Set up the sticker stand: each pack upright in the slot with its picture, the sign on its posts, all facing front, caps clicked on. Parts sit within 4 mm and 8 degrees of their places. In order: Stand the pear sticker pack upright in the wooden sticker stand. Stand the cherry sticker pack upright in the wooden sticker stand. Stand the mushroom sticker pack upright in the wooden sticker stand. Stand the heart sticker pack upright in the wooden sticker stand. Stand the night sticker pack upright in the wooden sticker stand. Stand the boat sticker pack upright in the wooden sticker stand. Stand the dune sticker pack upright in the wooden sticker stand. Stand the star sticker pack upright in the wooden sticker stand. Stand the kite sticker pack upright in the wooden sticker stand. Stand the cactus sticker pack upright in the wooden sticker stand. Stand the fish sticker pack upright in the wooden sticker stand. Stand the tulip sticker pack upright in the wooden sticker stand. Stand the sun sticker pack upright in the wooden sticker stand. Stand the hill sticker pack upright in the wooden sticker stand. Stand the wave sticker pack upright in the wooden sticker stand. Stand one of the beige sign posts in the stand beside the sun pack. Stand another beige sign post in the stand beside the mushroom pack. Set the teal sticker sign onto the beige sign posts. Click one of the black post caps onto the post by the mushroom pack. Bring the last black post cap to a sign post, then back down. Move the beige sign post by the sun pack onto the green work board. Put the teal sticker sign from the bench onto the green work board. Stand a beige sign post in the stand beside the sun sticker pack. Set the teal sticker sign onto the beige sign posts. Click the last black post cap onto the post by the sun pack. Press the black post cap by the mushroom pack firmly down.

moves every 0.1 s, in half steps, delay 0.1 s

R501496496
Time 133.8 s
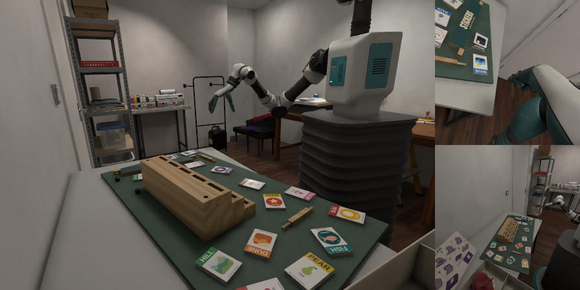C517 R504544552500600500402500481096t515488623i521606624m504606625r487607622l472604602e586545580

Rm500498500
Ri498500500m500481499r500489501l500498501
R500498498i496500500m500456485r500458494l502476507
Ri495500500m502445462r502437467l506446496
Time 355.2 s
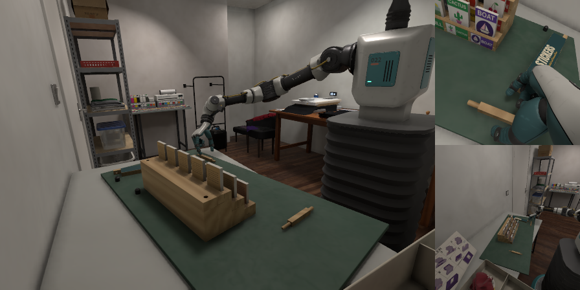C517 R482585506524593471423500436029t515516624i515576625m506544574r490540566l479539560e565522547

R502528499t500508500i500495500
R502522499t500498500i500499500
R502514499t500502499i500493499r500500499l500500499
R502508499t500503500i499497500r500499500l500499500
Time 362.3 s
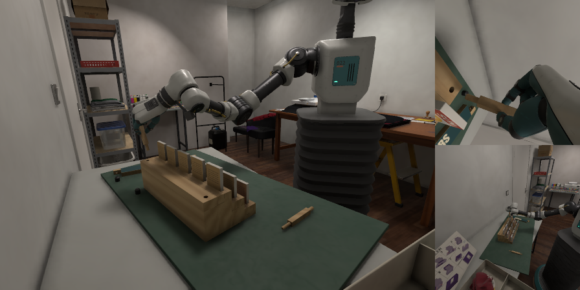C517 R432544442457572554422500438004t515533623i516558624m507545562r490543556l478542551e520535488

R501510496497500503500
R501522494497502505500
R501526494
R503522497
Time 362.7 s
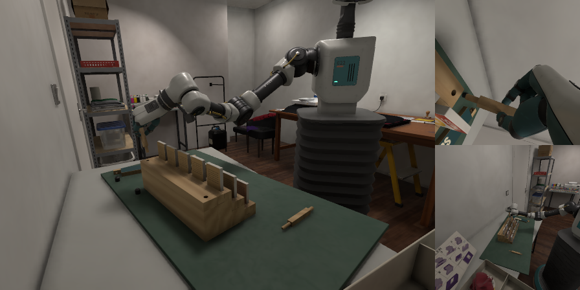C517 R432547441456572554421498438004t515533623i516558624m507545562r490543556l478542551e521537488

R504512499
R503504503500500502500
hold
hold
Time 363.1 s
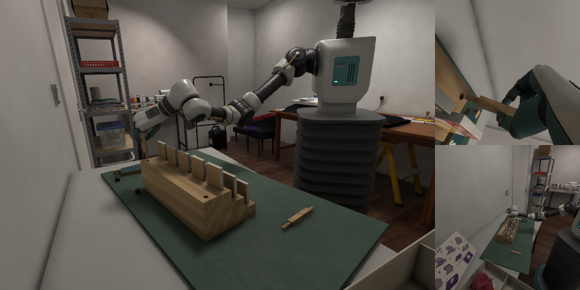C517 R432550441455572553421497438004t515533623i516558624m507545562r490543556l478542551e522538488

hold
hold
R504502501498498500500
R504508501498496500500t502513496
R501510502
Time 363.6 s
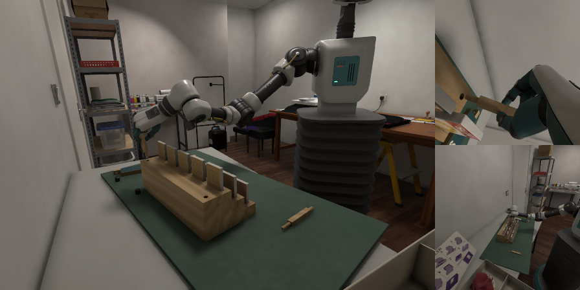C517 R432551441455572553422497438004t515533623i516558624m507545562r490543556l478542551e521538490

R501506502
R501502504
R500500506
R498498508
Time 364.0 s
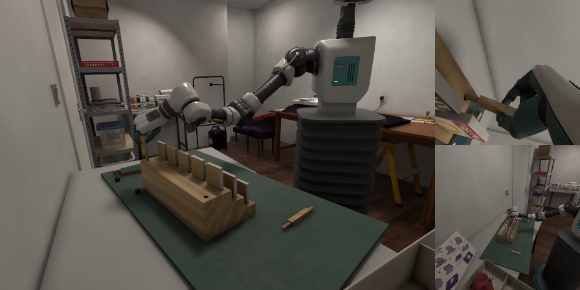C517 R431553441454572552422496437004t516533623i516558624m507545562r490543556l478542551e521538490

R499498506502500500500
R504500499509500506500
R513500491515500512500
R517502484517500515500
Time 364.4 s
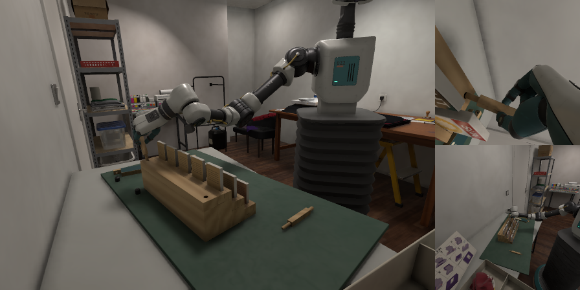C517 R431553442453569554422497437004t516533623i516558624m507545562r490543556l478542551e523540489

R517500484514500512500
R517500484509498506500
R519500484
R516502486
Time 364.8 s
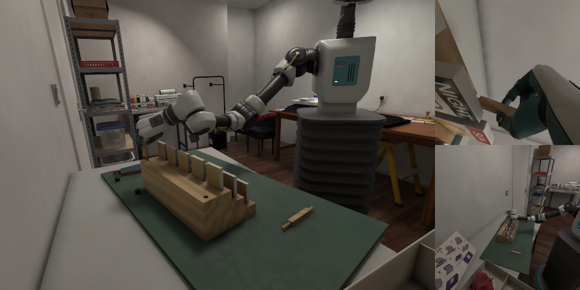C517 R434553438448561559423497436004t515533623i516558624m507545562r490543556l478542551e526542485

R513502489
hold
hold
R504496501
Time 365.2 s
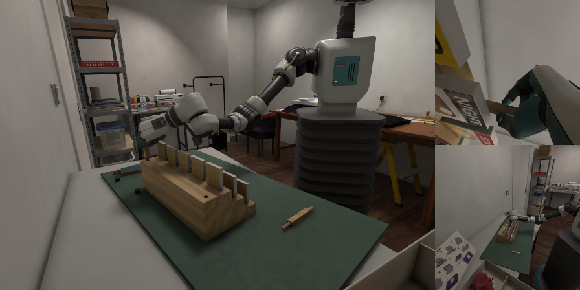C517 R435554436448561559423497436004t515533623i516558624m507545562r490543556l478542551e527542483

hold
hold
R504502501
R504508501
R504510501
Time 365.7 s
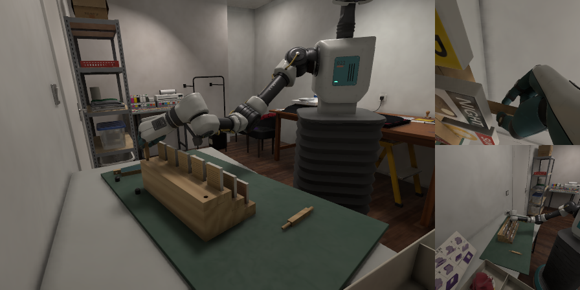C517 R436556436448561559423497436004t515533623i516558624m507545562r490543556l478542551e528543483

R502506500
R502502500
hold
hold
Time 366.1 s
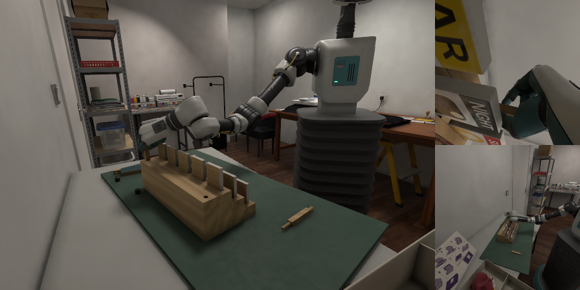C517 R435557436448561559423497436004t515533623i516558624m507545562r490543556l478542551e528543483

R503496503498500500500t502510497i502490496
Rt501503499i501496499
R501494502499500498500t500499500i500501500
R504494501499500498500t500497500i500503500
R507488498t500495500i499505500
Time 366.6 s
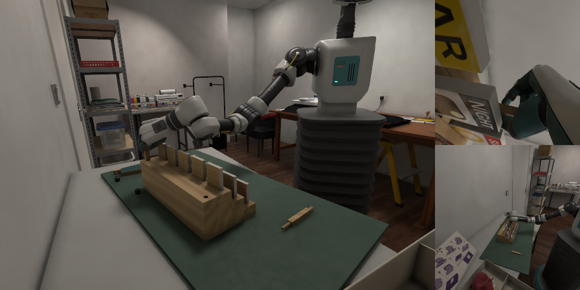C517 R435557436449562559423497436006t516531623i516559625m507545562r490543556l478542551e528543484

R512480493498498500500t500493500i499508500m500499505r500498503l501498502
R523466483499498496500t500496501i499507501m500499504r500499503l500499503
R536456474500496492500m500499508r500498506l501498506
R557452463501490482500t500499501i500502501m500500505r500499504l500500504
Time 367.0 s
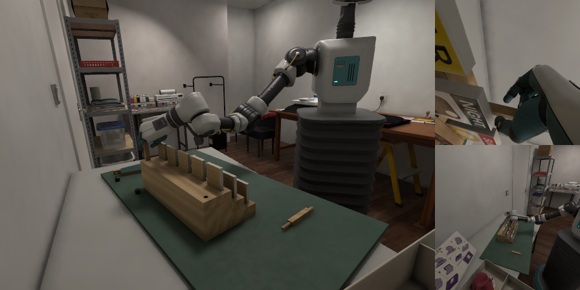C517 R439552433450564558424499435016t515525624i515568625m507544567r490542560l478540554e528542481

R575454455501484473500i500501500l500500502
R599460451503476464500m499500502r500500502l500500502
R614466449505470458500m499500502r500500502
R626474450505464456500m500500502r500500502
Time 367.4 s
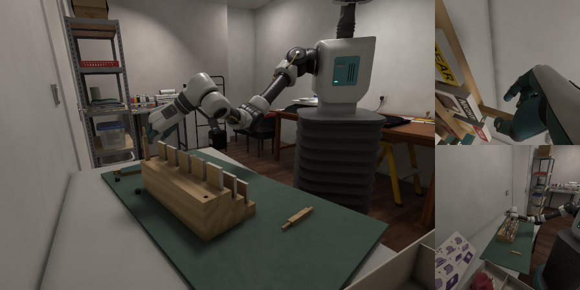C517 R453546425455572553433513427017t515524625i515569625m506544571r490541563l478540557e531541475

R629482449503462455500m500500502r500500502l500500501
R626498446502462453500m500500502
R619510440498462450500r500500502
R610524433495460447500l501499501
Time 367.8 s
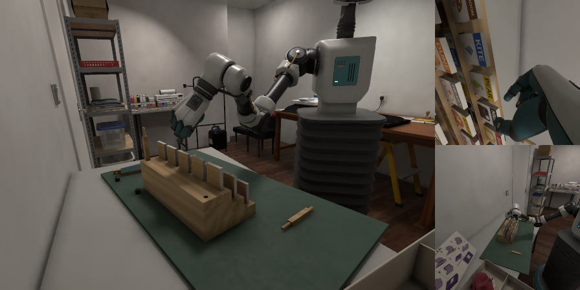C517 R481545413468584543465532412017t515524625i515569625m506543574r490541565l478540559e536541467

R602530431491458446500
R602534433489458446500
R605534436487460447500
R612536442488460449500
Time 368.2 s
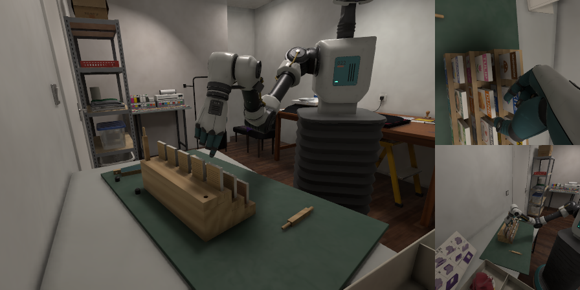C517 R501552399489594532503533405017t515524625i515569625m506544574r490541566l479539560e539540463

R619536446489460454500
R622544453493458457500
R623554457494458459500
R616566460492458461500
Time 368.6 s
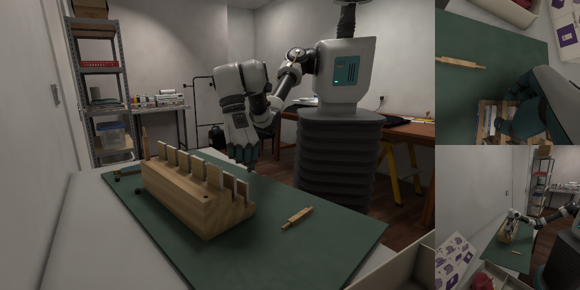C517 R521559390506596527533524409017t515524625i515569625m506544574r490541566l479539560e545542460

R609574460489462462500
R591574466489470464500
R573568473489478470500
R548558483493486480500
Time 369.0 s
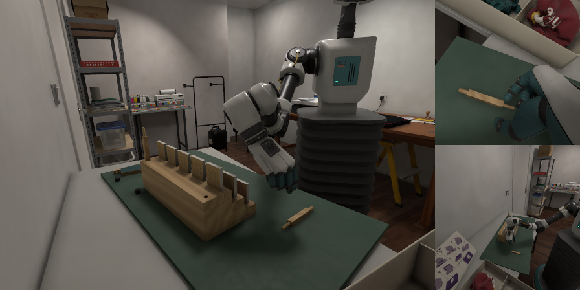C517 R543575382525594524559505419017t515524625i515569625m506544574r490541566l479539560e552543457

R531548491495492486500
R517532496
R506518500
hold
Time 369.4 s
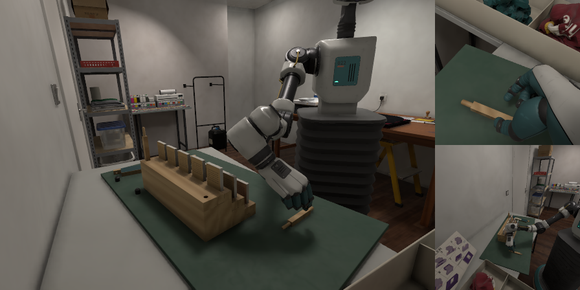C517 R547582381530593524562500422017t515524625i515569625m506544574r490541566l479539560e553544456

hold
hold
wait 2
R501506502
R501514502
